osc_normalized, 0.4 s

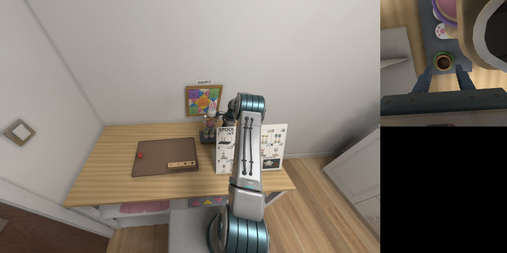R 671 -144 851, 0 14 -99, 100 -2 -1, 47. Base. Camera 6 145 1561, 71 -5 -70, -7 -100 0

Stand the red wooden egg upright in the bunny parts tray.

[0.004, -0.007, 0.582, 0.000, 0.000, 0.000, 0.15, 0.000, 0.000, 0.000]
